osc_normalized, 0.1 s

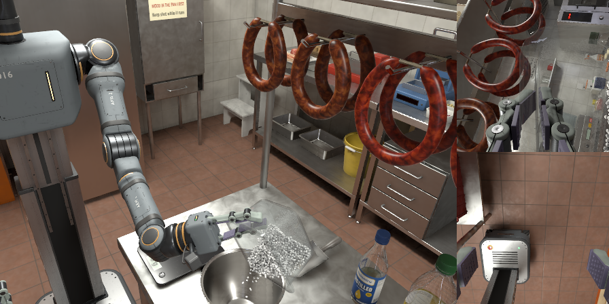R 643 -216 240, 0 0 -100, 0 -100 0, 106. L 748 308 317, 56 74 36, 29 23 -93, 12. Camera 1192 -67 823, -71 48 -51, 55 83 2

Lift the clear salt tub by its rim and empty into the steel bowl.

[0.000, 0.000, 0.000, 0.000, 0.000, 0.000, -1.00, 0.002, -0.033, -0.002, 0.053, 0.003, -0.019, 1.00]
